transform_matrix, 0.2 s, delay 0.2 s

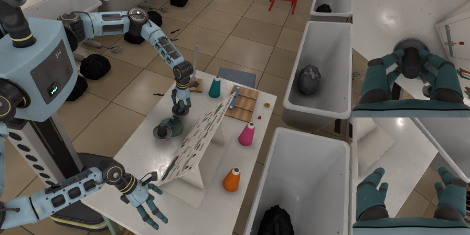R 542 -286 131, 64 -7 -77, 34 -87 36, 106, tips 18 -61 131, 19 61 131, -19 61 131, -19 -61 131. L 532 252 79, 0 0 -100, 63 -78 0, 28, tips 19 23 131, 19 -21 131, -19 -22 131, -19 22 131. Base. Camera 637 -592 942, -10 66 -74, 98 18 3
right matrix: 0.692 0.341 0.636 0.542 0.491 -0.868 -0.069 -0.286 0.529 0.360 -0.769 0.131; gripper: 0.106; thumb: 0.018 -0.061 0.131; index: 0.019 0.061 0.131; middle: -0.019 0.061 0.131; ring: -0.019 -0.061 0.131
left matrix: 0.779 0.627 -0.002 0.532 0.627 -0.779 -0.001 0.252 -0.002 0.000 -1.000 0.079; gripper: 0.028; thumb: 0.019 0.023 0.131; index: 0.019 -0.021 0.131; middle: -0.019 -0.022 0.131; ring: -0.019 0.022 0.131
base: 0.000 0.000 0.000

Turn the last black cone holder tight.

right matrix: 0.692 0.341 0.636 0.542 0.491 -0.868 -0.070 -0.286 0.528 0.361 -0.769 0.131
left gripper: 0.006; thumb: 0.019 0.016 0.131; index: 0.019 -0.015 0.130; middle: -0.019 -0.017 0.130; ring: -0.019 0.017 0.130
